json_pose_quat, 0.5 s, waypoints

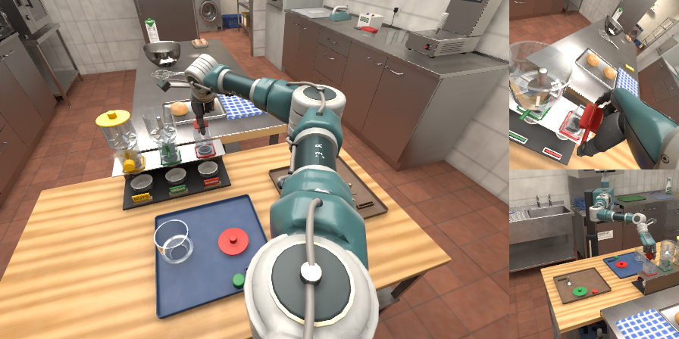R 478 -690 249, 1 5 -100, 59 -80 -3, 60, tips 15 -5 125, 15 96 126, 6 45 63, -10 43 56, -22 42 51. Base. Head -71 42. Camera 80 -87 674, 24 -70 -67, -95 -32 0
{"arm": {"position": [0.478, -0.690, 0.249], "rotation": [0.021, -0.950, -0.312, -0.013], "gripper": 0.060, "thumb": [0.015, -0.005, 0.125], "index": [0.015, 0.096, 0.126], "middle": [0.006, 0.045, 0.063], "ring": [-0.010, 0.043, 0.056], "little": [-0.022, 0.042, 0.051]}, "base": [0.000, 0.000, 0.000], "head": [-1.242, 0.732]}

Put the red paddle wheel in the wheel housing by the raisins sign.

{"arm": {"position": [0.479, -0.693, 0.244], "rotation": [0.017, -0.947, -0.320, -0.012], "gripper": 0.045, "thumb": [0.015, 0.007, 0.126], "index": [0.015, 0.085, 0.127], "ring": [-0.010, 0.044, 0.056]}, "head": [-1.240, 0.732]}
